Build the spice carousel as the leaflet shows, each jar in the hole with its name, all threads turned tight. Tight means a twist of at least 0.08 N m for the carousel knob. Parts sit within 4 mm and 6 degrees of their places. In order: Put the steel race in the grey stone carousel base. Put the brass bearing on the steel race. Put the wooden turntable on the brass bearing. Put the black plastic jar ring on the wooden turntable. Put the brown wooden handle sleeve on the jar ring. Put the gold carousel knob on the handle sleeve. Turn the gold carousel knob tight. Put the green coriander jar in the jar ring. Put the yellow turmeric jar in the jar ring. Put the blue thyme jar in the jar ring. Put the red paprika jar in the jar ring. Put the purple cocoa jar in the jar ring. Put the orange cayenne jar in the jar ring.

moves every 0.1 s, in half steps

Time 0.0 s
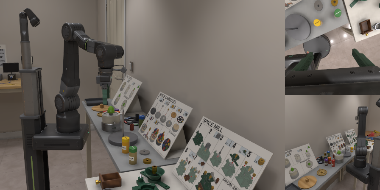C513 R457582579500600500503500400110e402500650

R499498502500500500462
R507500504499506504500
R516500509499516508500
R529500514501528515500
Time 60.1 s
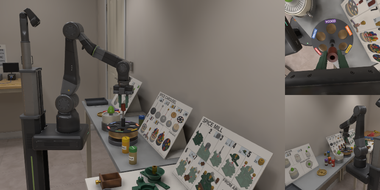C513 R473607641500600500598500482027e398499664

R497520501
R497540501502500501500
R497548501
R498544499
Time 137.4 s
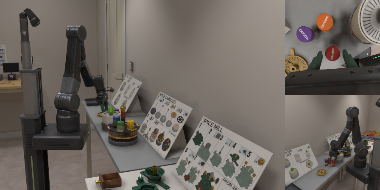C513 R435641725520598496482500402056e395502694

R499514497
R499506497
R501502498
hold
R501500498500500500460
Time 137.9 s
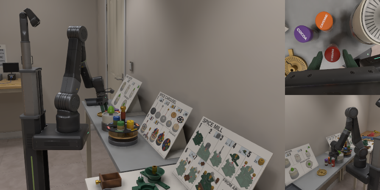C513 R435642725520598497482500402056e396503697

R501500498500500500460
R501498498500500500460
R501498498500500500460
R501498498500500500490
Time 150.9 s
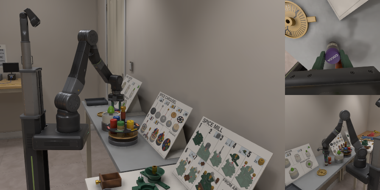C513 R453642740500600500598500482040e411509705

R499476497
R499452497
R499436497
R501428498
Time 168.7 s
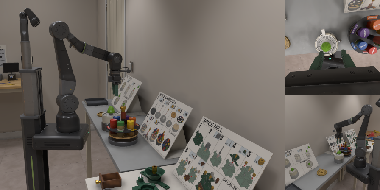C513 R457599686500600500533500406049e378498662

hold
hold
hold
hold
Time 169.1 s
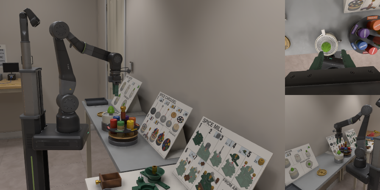C513 R457599686500600500533500406049e378498662

hold
hold
hold
hold
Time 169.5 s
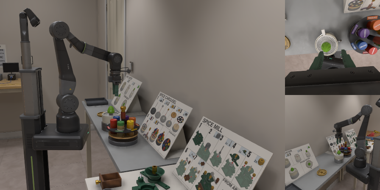C513 R457599686500600500533500406049e378498662

done
